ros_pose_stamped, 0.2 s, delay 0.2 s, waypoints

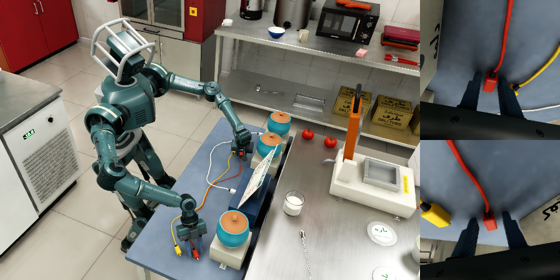R 575 -443 17, 34 -37 -86, 73 69 0, 38. L 572 186 16, -9 40 -91, -98 -21 0, 27. Base. Camera 839 -1086 1183, -26 72 -64, 93 37 4
right_pose: {position: {x: 0.5748, y: -0.4433, z: 0.0172}, orientation: {x: 0.383, y: 0.887, z: -0.105, w: 0.238}}
right_gripper: {position: 0.0377}
left_pose: {position: {x: 0.5716, y: 0.1863, z: 0.0164}, orientation: {x: -0.761, y: 0.614, z: 0.163, w: 0.132}}
left_gripper: {position: 0.0267}
base: {forward: 0.0000, left: 0.0000, turn_left: 0.000}

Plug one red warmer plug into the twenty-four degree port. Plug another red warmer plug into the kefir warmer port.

right_pose: {position: {x: 0.5747, y: -0.4431, z: 0.0175}, orientation: {x: 0.386, y: 0.885, z: -0.106, w: 0.237}}
right_gripper: {position: 0.0018}
left_pose: {position: {x: 0.5718, y: 0.1867, z: 0.0167}, orientation: {x: -0.760, y: 0.616, z: 0.161, w: 0.128}}
left_gripper: {position: 0.0000}
base: {forward: 0.0006, left: 0.0001, turn_left: -0.001}
